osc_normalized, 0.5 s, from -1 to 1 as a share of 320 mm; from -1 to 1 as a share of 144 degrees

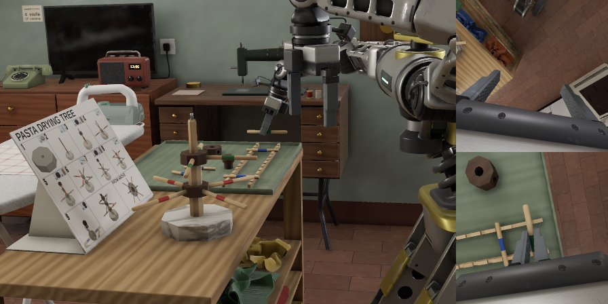R 366 -753 866, 37 -8 -93, -21 -98 0, 9. L 299 345 1135, 0 0 -100, -42 91 0, 110. Base. Camera 403 1635 1391, 3 -97 -24, -100 -2 -4

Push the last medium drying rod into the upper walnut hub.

[0.000, 0.000, 0.000, 0.000, 0.000, 0.000, 1.00, 0.000, 0.000, 0.000, 0.000, 0.000, 0.000, -1.00, 0.000, 0.000, -0.012]
